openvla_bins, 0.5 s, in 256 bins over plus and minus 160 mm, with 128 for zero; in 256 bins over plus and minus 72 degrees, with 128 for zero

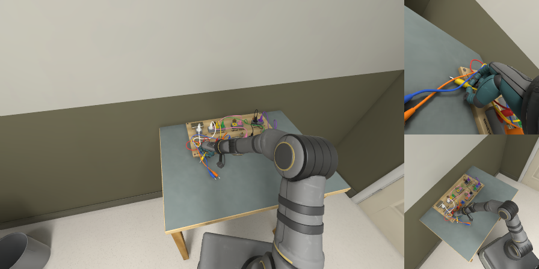R 12 96 804, -17 56 81, -78 -58 23, 0, tips 14 30 91, 16 45 93, 5 37 62. Base. Camera 653, 0 -70 -71

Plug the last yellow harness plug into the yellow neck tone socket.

154 126 125 128 128 128 2 130 135 123 130 121 122 128 128 124 128 128 128
